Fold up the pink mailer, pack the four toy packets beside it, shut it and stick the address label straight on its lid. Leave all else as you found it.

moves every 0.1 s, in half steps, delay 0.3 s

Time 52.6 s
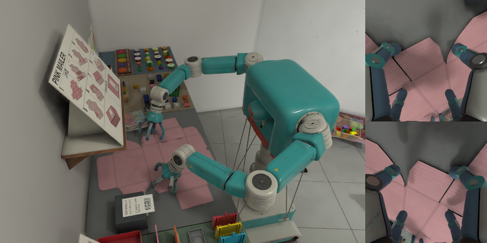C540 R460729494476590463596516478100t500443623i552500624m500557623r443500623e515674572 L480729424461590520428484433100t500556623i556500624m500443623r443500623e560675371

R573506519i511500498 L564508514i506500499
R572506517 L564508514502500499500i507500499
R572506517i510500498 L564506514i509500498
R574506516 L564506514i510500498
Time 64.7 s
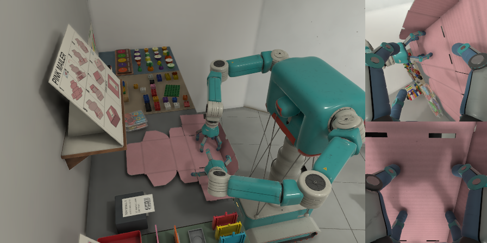C540 R530734481489599498583508445101t500443623i557500623m500557623r444500623e547671553 L531709428507550586545575452100t500557623i557500623m500443623r402500606e599676372

R499520503493500522500r497500501 L495486530
R496522500 L507458557
Rm500500501 L497472567
Rm500500501 L481508571r502500502
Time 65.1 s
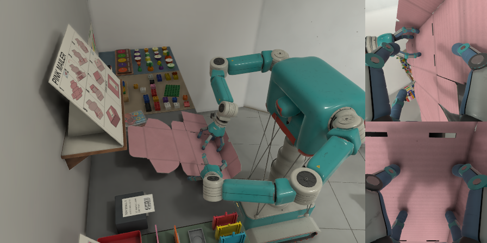C540 R532733482462592493578528444100t500443623i557500623m500557623r444500623e546669556 L528715427507551586545575451100t500557623i557500623m500443623r402500606e595678376

Rr497500500 L471528569r503500502
L473528561r503500503e467512544
Ri500500501 L483516536r503500502
Rr496500500 L492504511r501500500
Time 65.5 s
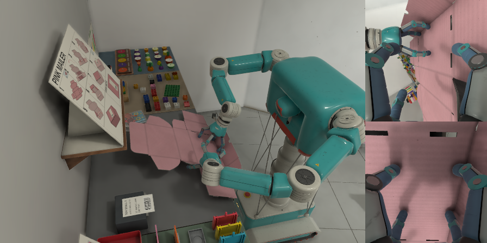C540 R532733482459591492577530444100t500443623i558500623m500556623r444500624e546669556 L527711441507551586545575451100t500557623i557500623m500443623r401500606e593677379

Lr501500501
Lr497500498
Ri499500501 Lt500507500i510500500m500490500r523500513
R492524502501500493500m500501500r496500499 L498500501499504498500t500515500i515500500m500484500r534500519
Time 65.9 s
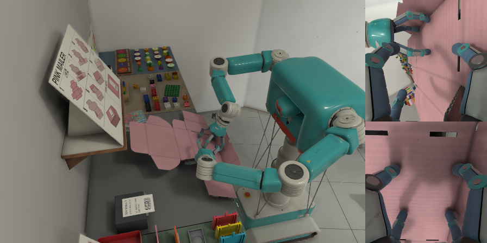C540 R532733482459591492577530444100t500443623i558500623m500556623r444500624e546669556 L523715449506551586545575452100t500557623i557500623m500443623r404500608e589679384

R491524500503500485500 L497502499t500514500r538500520
R491524500504502482500 L498502501497506499500t500509500i507500500r532500514
R491524500504500482500i499500501 L502500504r530500511
R492524502505500479500 L504502507498506501500t500504499r530500510
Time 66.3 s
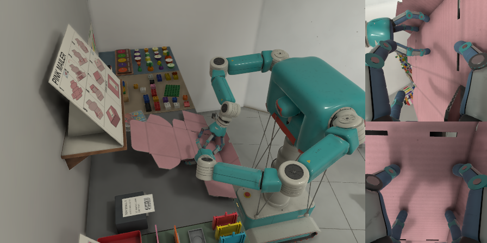C540 R532733482461592492578528444100t500443623i558500623m500556624r444500623e546669556 L523715448506552585546574452116t500564624i566500623m500435623r414500615e589679385

R492524502504500478500i498500501r496500501 L505502506498508501500r528500509
R492524502504500478500t500501501 L506502508498508501500t500503498r526500507
R495524503504500478500 L507502510498506501500t500502499r524500506
R495526503506500477500i497500501 L508502512t500499500r520500505
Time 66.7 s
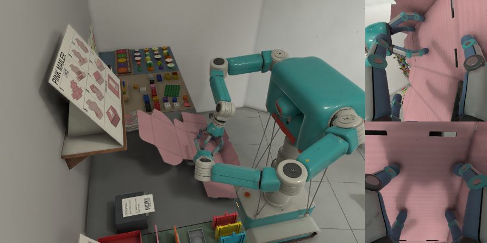C540 R531733481472596495581520445101t500443623i558500623m500557623r444500622e546669555 L522716447507554584546573450126t500571624i573500623m500427623r426500622e588678386

R495526503506500477500r495500501 L508502512498506501500r516500504
R496526502506500477500 L507502510r513500503
R497526504504500478500 L505500506498506501500r510500503
R499524503503500485500 Lr507500502
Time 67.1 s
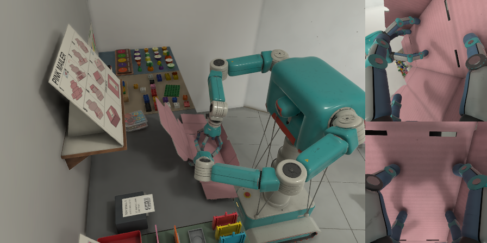C540 R531734481486599497583510445101t500443623i558500623m500557623r444500623e547670554 L522718447508555583545572448126t500574623i573500623m500427623r436500626e588678386

Ri496500500 L504496503r506500502
Rt500501500 Lr504500501
Lr503500501
R502522504r495500500 L503496501r501500500
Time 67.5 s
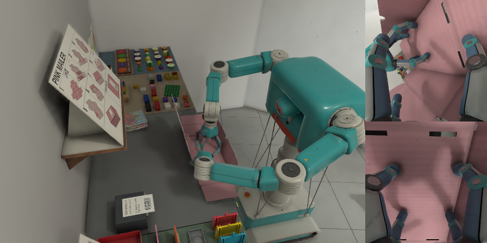C540 R530734481498600499584501445101t500443623i558500623m500557623r444500623e547672551 L523719448509557582544571446126t500572623i573500623m500427623r436500627e588679387

Rm500499500 L503508501r501500500
Ri495500502 L503522501r500500499
Rm500499500 L503532501r500500499
R501514502 L503538501t500501500r499500500
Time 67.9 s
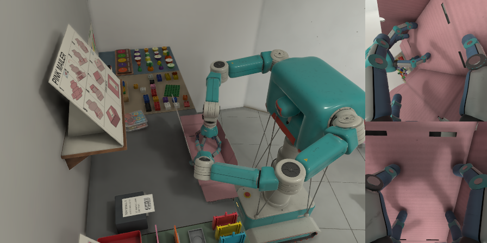C540 R530734481499600499584500445101t500443623i558500622m500557623r443500624e547672552 L523719448510557582544571445126t500572623i573500623m500427623r434500626e588679387

R501478502 L502536504t500504499
R500436500r501500500 L501534506r500500501
R496412500495506498500i501500500r503500500e494450514 Lt500510497r502500501
R496420502492514493500i503500499r504500500 Lt500511496
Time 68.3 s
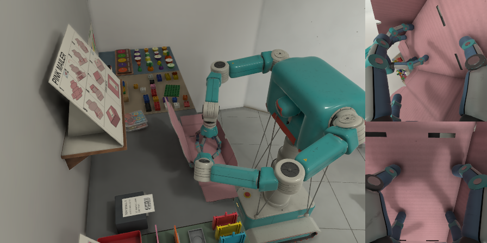C540 R531734482500600500584500445100t500444623i556500623m500557623r439500623e547672551 L523722447510557581544571445126t500567625i573500623m500427623r430500624e587680388

R496434500487520489500t500499500 Lt500513496
R494444501484524486500 Lt500514495r504500501
R491454509483526484500 Lt500515495
R488462515485528483500 Lt500516494r505500502
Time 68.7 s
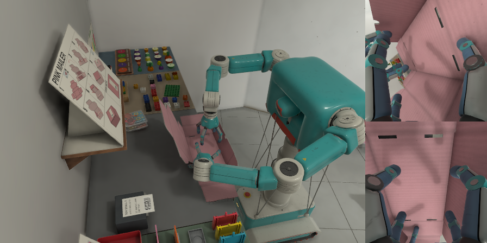C540 R531719482502600497581496441099t500444623i555500624m500557623r441500623e546664553 L523722447511559580546569443125t500565625i573500623m500427623r426500623e587680388

R478472527486528482500 Lt500517493
R471482540487526480500 Lt500518492
R463496555487526480500 Lt500520491
R457504565487524480500 Lt500521490
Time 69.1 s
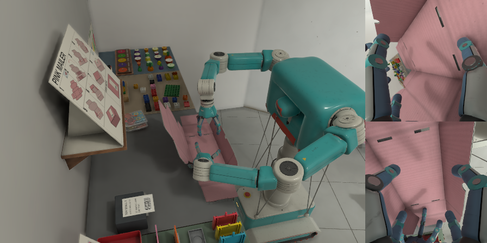C540 R530709483511598483566480428100t500443623i556500623m500557623r443500623e546662560 L523722447511559580546568443125t500566626i573500623m500427623r427500623e587679388

R455508570487524480500e507518562 Lt500521489
R454508571489524479500e510514558 Lt500522488
R455508570487524480500e512520553 Lt500523488r505500502
R455512570488526477500e513522547 Lt500523489
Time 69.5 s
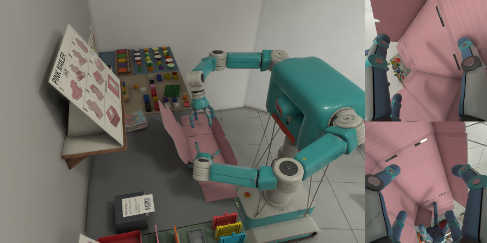C540 R523707494521593470547464419100t500443623i556500623m500557623r443500623e546666572 L523722447511558580546569444126t500567626i573500623m500427623r427500623e587679388

R453510570488526477500e509514536 Lt500524488
R455512569489524479500 Lt500525488r506500502
R454516560488522481500 Lt500525487
R456526545489520483500 Lt500526487
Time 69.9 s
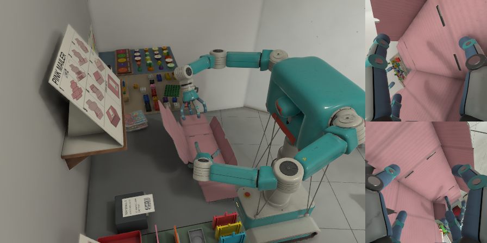C540 R514709510528586457524450417100t500443623i556500623m500557623r443500623e549670584 L523722447511558581546569444126t500568624i573500623m500427623r426500623e587679388

R458550506494512489500 Lt500526486
R464566469 Lr505500503
R492544441 Lt500526485
R521508437
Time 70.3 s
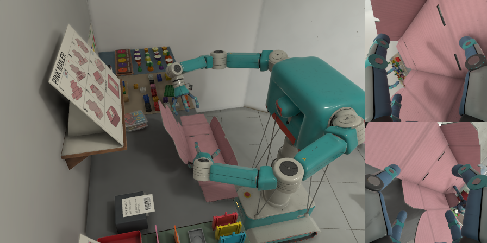C540 R504712523532577444501441420100t500443623i556500623m500557623r443500623e550674588 L523722447511558581546569444126t500569624i573500623m500427623r427500623e587680388

R543486466 Lt500527485r507500503
R556478496e516498566 Lr508500503
R564476498e515494564 Lt500527484
R566478479e513496543
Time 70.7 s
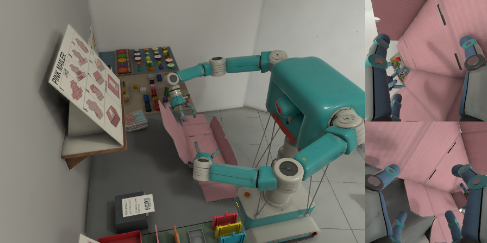C540 R502721513532576443499440420100t500443623i556500623m500557623r443500623e548678578 L523722447510558581547569445126t500569624i573500623m500427623r425500623e587680388

R556484455r503500500 Lt500527484r506500502
R542488442
R526494437r503500500
R512498440r504500500 Lr504500501
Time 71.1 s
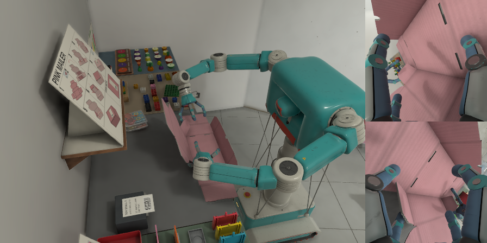C540 R516717510531576443499441420100t500443623i556500623m500557623r441500623e551678590 L523722448511558581546569445126t500571623i573500623m500427623r428500624e587679389

R503502453
R497500477 Lr503500501
R494480528
R500460574e514476567 Lr502500501
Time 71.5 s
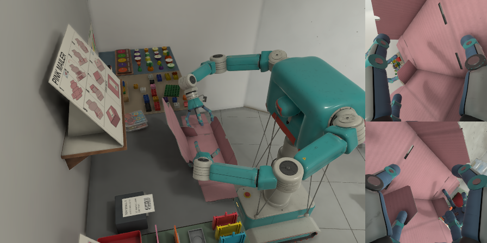C540 R522715498532576443499441420100t500443623i556500623m500557623r444500623e550678584 L523722448510558581546569445126t500571624i573500623m500427623r429500624e587679389

R525462591r499500501
R550476584r498500500
R572498564500500500500
R584518544
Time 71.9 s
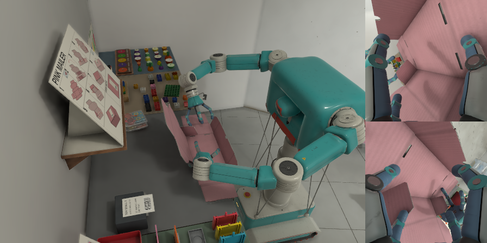C540 R522711503532576443499440420100t500443623i556500623m500557623r446500623e551676589 L523722448511558581546569444126t500571624i573500623m500427623r428500623e587679389

R581546517r499500500e535516550
R568564487e517522520 Lr503500502
R541542454
R508508433 Lr503500502
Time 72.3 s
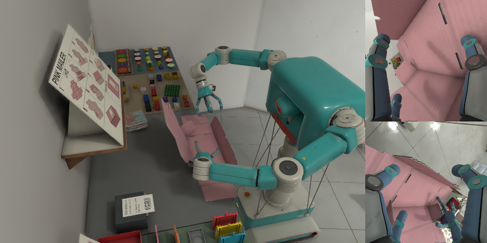C540 R538710517531576443499440420100t500443623i556500623m500557623r444500623e560675608 L523721448511558581546569444126t500571624i573500623m500427623r428500623e587679389

R471484452
R442476480 Lr505500502
R430472478 Lr506500502
R430474455
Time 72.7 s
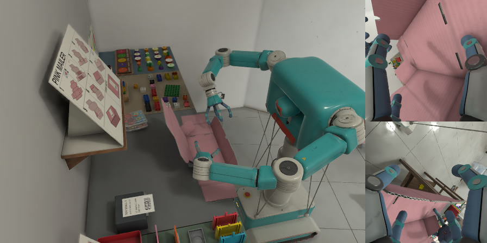C540 R547718509531576443499440420100t500443623i556500623m500557623r443500623e559679605 L523721448511558581546569444126t500571624i573500623m500427623r426500623e587680389

R448480435t500501500
R470488425 Lr505500502
R499494428t500503500
R522498439t500504500e489492461
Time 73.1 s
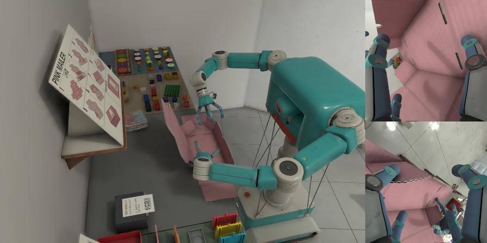C540 R534713503532576443499440420102t500441623i556500623m500557623r443500623e553678595 L523721448510558581546569444126t500571624i573500623m500427623r427500623e587680388

R528500458e494492480
R518498482e499500494
R487480523t500503500
R460462561
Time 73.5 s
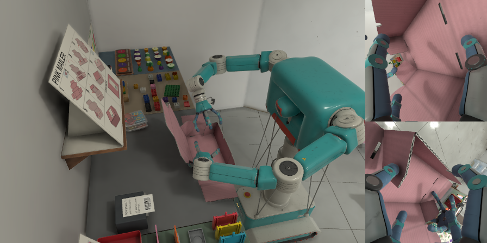C540 R532712488532576443499441420101t500442623i556500623m500557623r443500623e549677582 L523721448511558581546569444126t500571624i573500623m500427623r427500623e587680389

R472462585499500503500
R502476591497500506500t500499500
R530510588489500517500t500498500
R546542580485500528500e564514618
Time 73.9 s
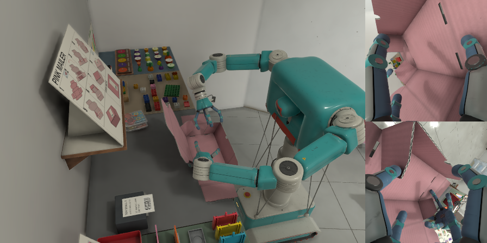C540 R531707492531576443499440420098t500445623i556500623m500557623r443500623e549675584 L523721448511558581546569444126t500571624i573500623m500427623r427500623e587679389

R552556574483498532500
R553558572483498532500
R554562573483500532500
R554560573483500532500 Lr505500502
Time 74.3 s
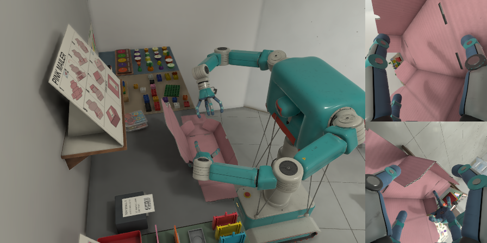C540 R536709511521575438507435424099t500444623i556500623m500557623r443500623e559675607 L523721448511558581546569444126t500571624i573500623m500427623r427500623e587680389

R554560573483498532500
R549556569483498529500
R530534541490500519500
R508512512
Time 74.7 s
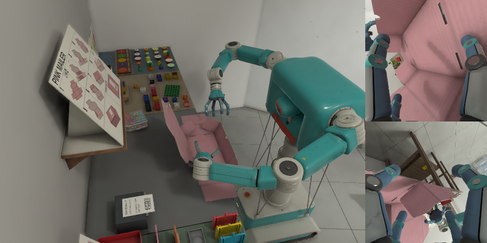C540 R548722527503569428524430433100t500444623i556500623m500557623r443500623e580677628 L523721448511558581546569444126t500571624i573500623m500427623r427500623e587680389

R497502499
hold
hold
hold
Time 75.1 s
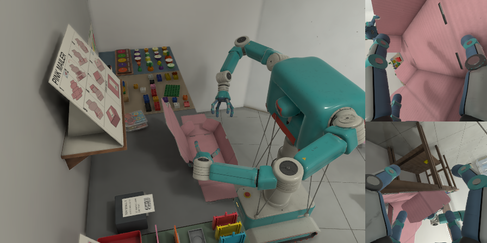C540 R555730537493563423536429439100t500444623i556500623m500557623r443500623e594674637 L523721448511558581546569444126t500571624i573500623m500427623r427500623e587680389

R496500497
R495502496
R496502497
hold
hold
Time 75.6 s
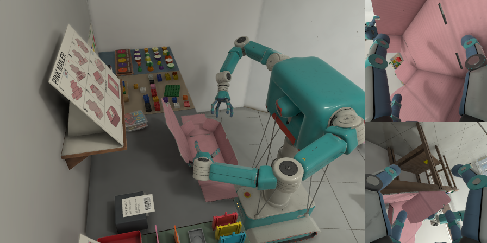C540 R555730536493563423535429439100t500444623i556500623m500557623r443500623e594674637 L523721448511558581546569444126t500571624i573500623m500427623r427500623e587680389

R498546501e497524495
R499592503499502498500
R491602500
R478588496502502499500 Lt500526485
R450558486
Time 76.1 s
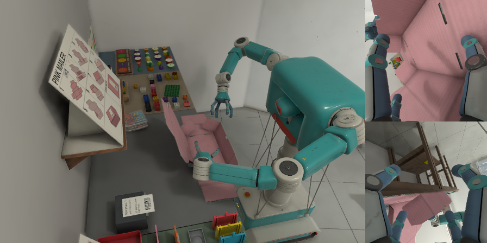C540 R555734537493564423535429439100t500444623i556500623m500557623r443500623e593677636 L523721448511558581546570444126t500571624i573500623m500427623r427500623e587680389

R433522479 Lr505500501
R451466487502496504500
R481418498503492510500 Lt500526484
R496400502502488512500e491436518
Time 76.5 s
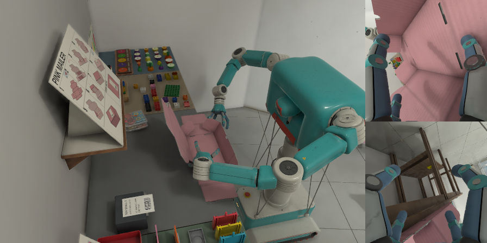C540 R550753536493564423534429438100t500444623i556500623m500557623r443500623e591692631 L523721448511558581546569444126t500571624i573500623m500427623r427500623e587679389

R499402498503486514500 L508536498
R497416486506484520500 Lr503500502
R497430472508482525500 Lt500526485
R498442465513484525500
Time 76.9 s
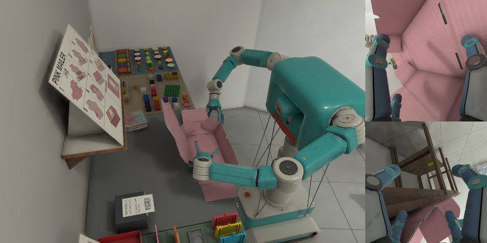C540 R543740534494564423542432440100t500444623i556500623m500557623r443500623e587685631 L523722448511558581546569444126t500571623i573500623m500427623r428500623e587680389

R499452462516488523500
R502464461521494523500
R502474461525500523500 Lt500525486
R503478462527502522500
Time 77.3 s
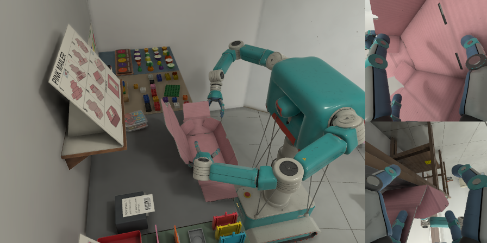C540 R543724530492568427559445442100t500444623i556500623m500557623r444500623e583677630 L523722448510558581546570445126t500571623i573500623m500427623r426500623e587680388

R502482465527504522500r498500500 Lr506500503
R501488472527506522500
R502492478529506521500
R502496483528506519500r497500499
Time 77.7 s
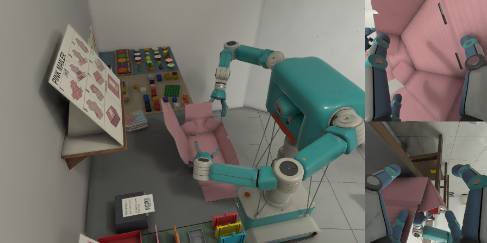C540 R543718522481578441568467435100t500444623i556500623m500557623r445500623e573676623 L523722448510558581546569445126t500570624i573500623m500427623r427500623e587680388

R502498483526508520500r497500499 Lr507500503
R502498483526508520500r496500499 Lt500526485
R502496481528506519500
R502496483529506521500 Lt500526484
